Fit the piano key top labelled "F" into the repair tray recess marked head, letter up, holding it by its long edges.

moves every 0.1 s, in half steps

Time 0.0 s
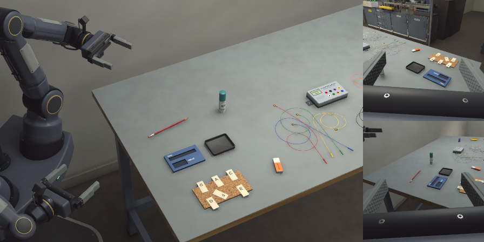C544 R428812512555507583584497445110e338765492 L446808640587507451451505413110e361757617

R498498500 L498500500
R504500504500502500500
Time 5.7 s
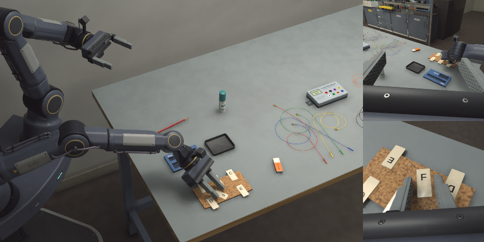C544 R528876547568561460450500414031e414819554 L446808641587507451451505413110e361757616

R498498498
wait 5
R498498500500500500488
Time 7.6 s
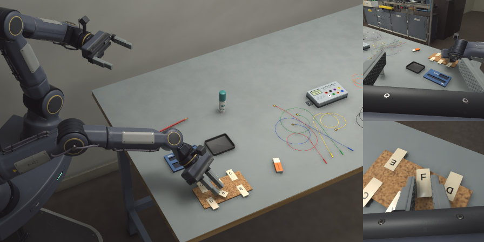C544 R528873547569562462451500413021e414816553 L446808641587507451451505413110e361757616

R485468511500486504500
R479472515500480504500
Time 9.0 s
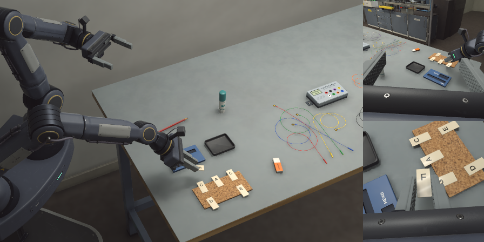C544 R508864566570571505510497401021e402787536 L446808641587507451451505413110e361757616

R466502526500474506500e496492464
R464506529500474506500e499496462
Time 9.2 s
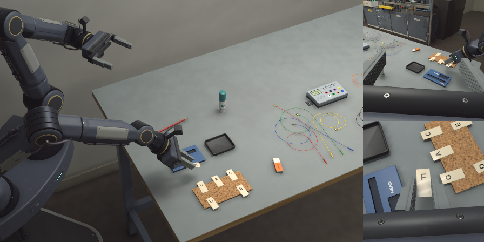C544 R505864569568573512520498402021e401786533 L446808640587507451451505413110e361757616

R466506526500474506500
R468508526500474506500
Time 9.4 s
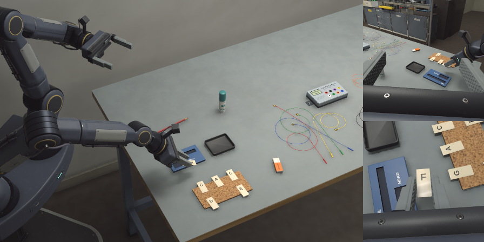C544 R501865572565574518529498404021e401786529 L446808640587507451451505413110e361757617

R468510524500476506500
R469512522500480504500
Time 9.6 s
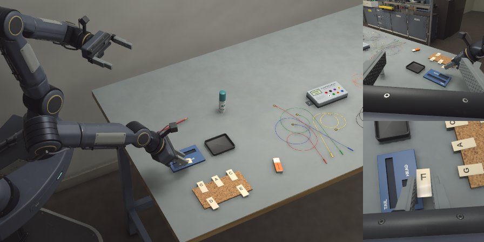C544 R498866575561576524537499407021e402787525 L446808640587507451451505413110e361757617

R471516522500484502500
R475518520502488502500
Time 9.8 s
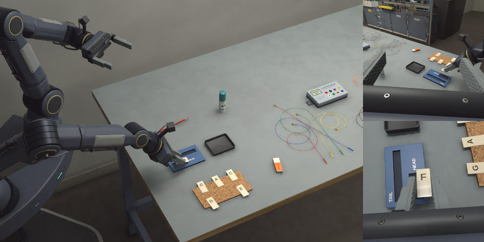C544 R496868577559576527543499410021e402788523 L446808640587507451451505413110e361757617

R481520513
R488518507500498502500
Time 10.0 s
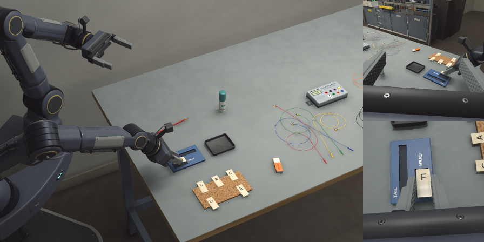C544 R494870579558576529545500411021e402788523 L446808640587507451451505413110e361757617

R492514503
R496506500
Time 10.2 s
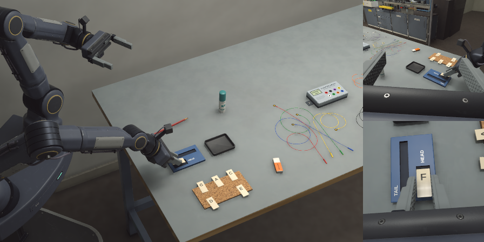C544 R493872579557577529546500411021e403789523 L446808641587507451451505413110e361757616

hold
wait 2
R500500500
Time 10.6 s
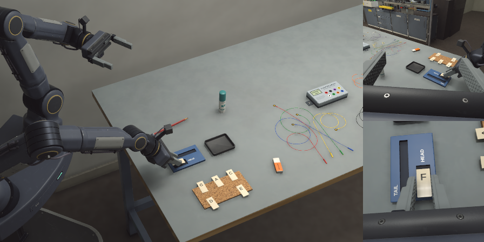C544 R493872579557577529546500411021e403789524 L446808640587507451451505413110e361757616

R502502502
R504504502
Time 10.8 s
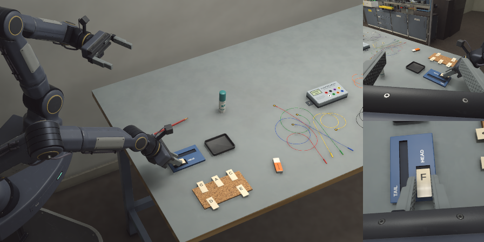C544 R494873579557577529546500411021e403789524 L446808640587507451451505413110e361757616

R504504502
R502506502
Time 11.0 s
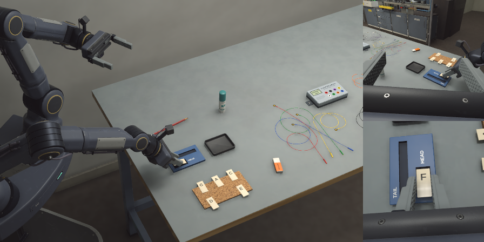C544 R494873580557577529546500411021e404790524 L446808640587507451451505413110e361757616

R502506502
R502506502
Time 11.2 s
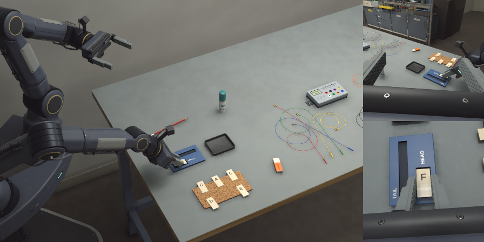C544 R495874580557577529546500411021e404791524 L446808640587507451451505413110e361757616

R502506500
hold
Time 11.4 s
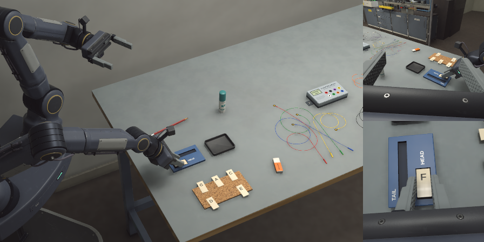C544 R495875580557577529546500411021e405791525 L446808640587507451451505413110e361757616

R498500498
hold
hold
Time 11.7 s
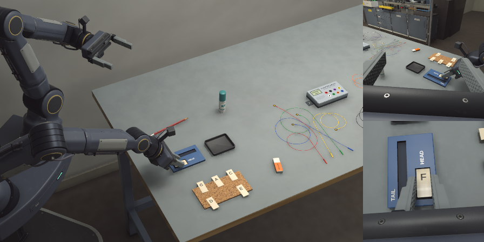C544 R495875580557577529546500411021e405791525 L446808640587507451451505413110e361757616

R498498500500500498508
hold
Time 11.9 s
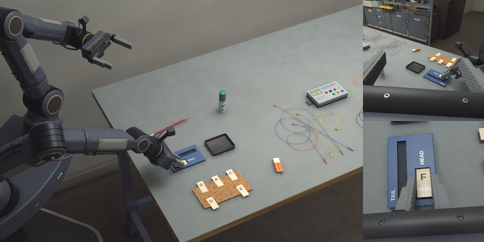C544 R495875580557576529546500411021e405791525 L446808640587507451451505413110e361757616

R496498500500500500500
hold
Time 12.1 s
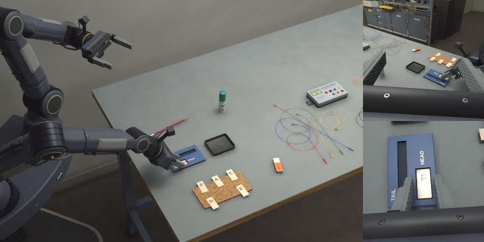C544 R495875580557576529546500411029e405791525 L446808641587507451451505413110e361757616

R498496498
R498490498
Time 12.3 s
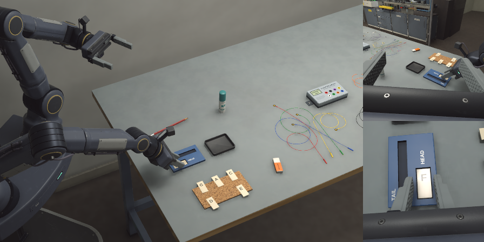C544 R495875580557577529546500411029e405791525 L446808640587507451451505413110e361757616

R496478498500500500507
R492462495
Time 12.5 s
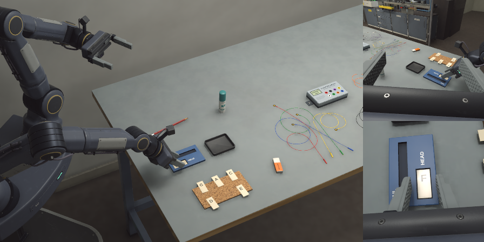C544 R495873580557577529546500411036e404791524 L446808640587507451451505413110e361757616

R483448491500500500520
R471436486
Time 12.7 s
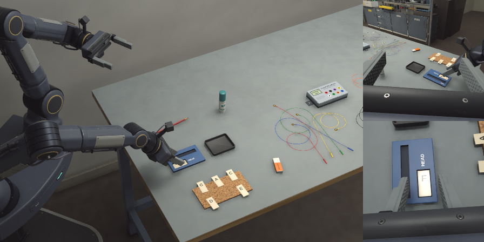C544 R493868579557577529546500411051e402788523 L446808640587507451451505413110e361757617

R463428481500500500508
R460434479e454456477
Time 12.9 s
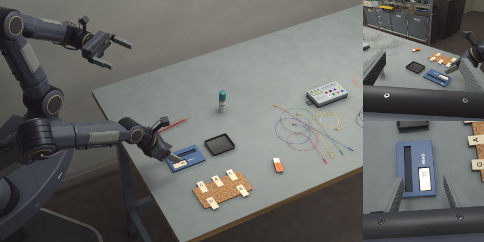C544 R490861578557577529545500411059e398783520 L446808641587507451451505413110e361757617

R463448481
R471466488500500500500
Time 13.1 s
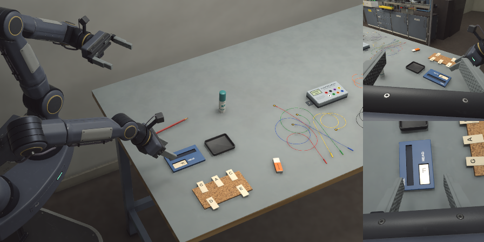C544 R486855576557577529546500411059e393779518 L446808640587507451451505413110e361757616

R481480489
R490490495
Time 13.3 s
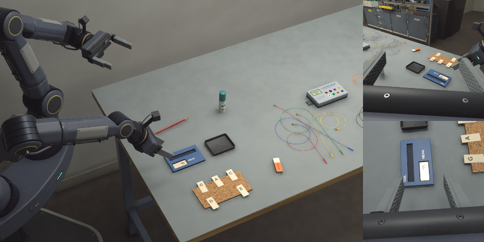C544 R484853575557577529545500411059e391777517 L446808640587507451451505413110e361757616

hold
hold
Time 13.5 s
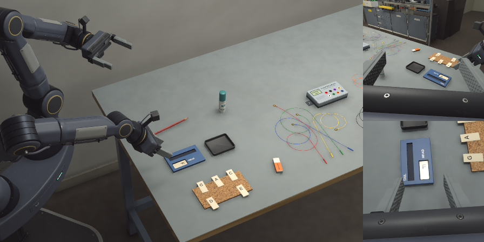C544 R484853574557577529545500411059e391777517 L446808640587507451451505413110e361757616

hold
hold
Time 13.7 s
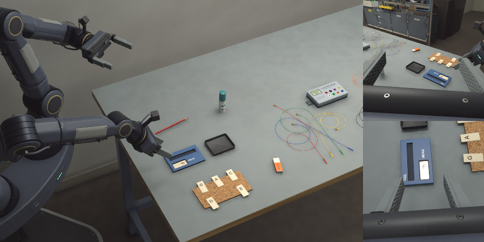C544 R484853574557577529545500411059e391777517 L446808640587507451451505413110e361757616

hold
hold
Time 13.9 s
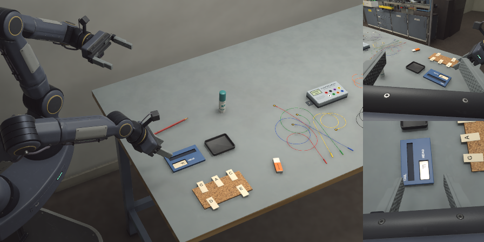C544 R484853574557577529545500411059e391777517 L446808640587507451451505413110e361757616

hold
hold
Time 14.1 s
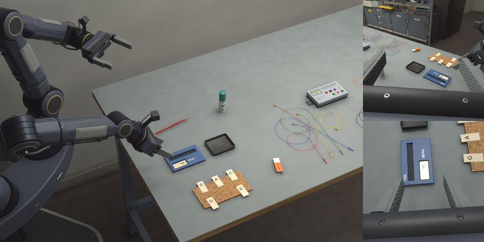C544 R484853574557577529545500411059e391777517 L446808640587507451451505413110e361757616

done
